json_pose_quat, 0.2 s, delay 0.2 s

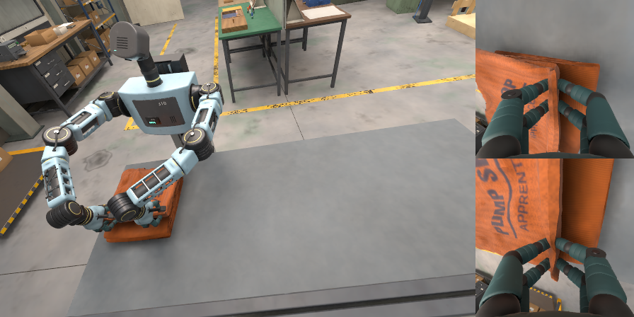R 512 -169 897, -40 -4 -91, 91 8 -41, 1, tips 18 -11 129, 19 7 128, -19 8 129, -19 -11 130. L 490 15 898, -40 -5 -92, 91 12 -40, 3, tips 19 9 128, 19 -11 129, -19 -10 129, -19 9 128. Base. Camera 905 479 1635, -69 -15 -71, -8 99 -13
{"right": {"position": [0.512, -0.169, 0.897], "rotation": [0.138, -0.661, -0.721, 0.155], "gripper": 0.001, "thumb": [0.018, -0.011, 0.129], "index": [0.019, 0.007, 0.128], "middle": [-0.019, 0.008, 0.129], "ring": [-0.019, -0.011, 0.130]}, "left": {"position": [0.490, 0.015, 0.898], "rotation": [0.135, -0.645, -0.736, 0.154], "gripper": 0.003, "thumb": [0.019, 0.009, 0.128], "index": [0.019, -0.011, 0.129], "middle": [-0.019, -0.010, 0.129], "ring": [-0.019, 0.009, 0.128]}, "base": [0.000, 0.000, 0.000]}

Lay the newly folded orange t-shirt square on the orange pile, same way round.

{"right": {"position": [0.521, -0.169, 0.885], "rotation": [0.138, -0.656, -0.726, 0.157], "gripper": 0.000, "thumb": [0.018, 0.008, 0.120], "index": [0.019, -0.019, 0.111], "middle": [-0.019, -0.020, 0.111], "ring": [-0.019, 0.020, 0.110]}, "left": {"position": [0.497, 0.016, 0.884], "rotation": [0.135, -0.640, -0.740, 0.155], "gripper": 0.000, "thumb": [0.018, -0.008, 0.120], "index": [0.019, 0.019, 0.111], "middle": [-0.019, 0.019, 0.111], "ring": [-0.019, -0.018, 0.111]}}
